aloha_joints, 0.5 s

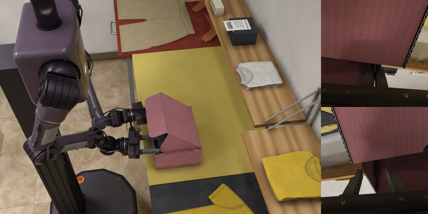R joints -28 0 -35 77 50 38 23, 372 -107 155, 99 -13 2, 13 98 13, 50. L joints -1 10 -75 61 84 5 46, 413 91 156, 99 12 3, -11 98 -13, 3. Torso joints 944. Base. Camera 272 -982 1397, 9 65 -75, 99 -14 -1
[-0.010, 0.168, -1.314, 1.066, 1.464, 0.084, 0.803, 0.03, -0.483, 0.005, -0.606, 1.350, 0.865, 0.655, 0.402, 0.46, 0.944, 0.000, 0.000, 0.000]

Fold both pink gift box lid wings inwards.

[-0.009, 0.165, -1.312, 1.064, 1.464, 0.082, 0.800, 0.04, -0.625, 0.286, -0.662, 1.698, 0.779, 0.381, 0.288, 0.34, 0.944, 0.000, 0.000, 0.000]
